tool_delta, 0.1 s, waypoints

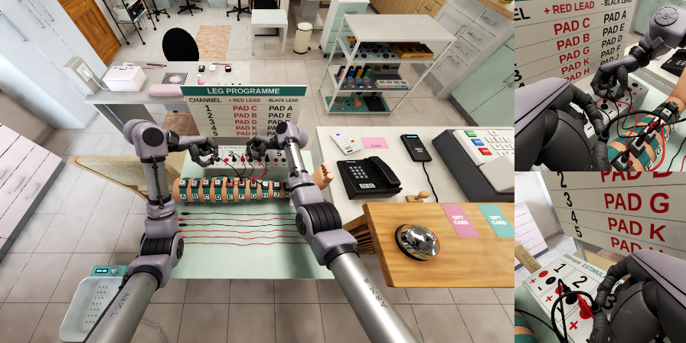R -31 624 442, -60 71 -37, -45 8 89, 0, tips 15 35 109, 22 56 111, 5 46 62, -12 43 55, -28 41 51. L -157 508 331, 47 80 -37, -43 -15 -89, 1, tips 15 -35 109, 22 -56 110, 5 -45 63, -12 -43 55, -28 -41 51. Base. Head 0 60. Camera 1579, 0 87 50, 100 0 0

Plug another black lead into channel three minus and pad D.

R500500499500500500501t502510495i499489494m500500500r500500500l500499500 L500499500500500500501t502491496i499510494m500500500r500500500l500500500 B500500500 E501500
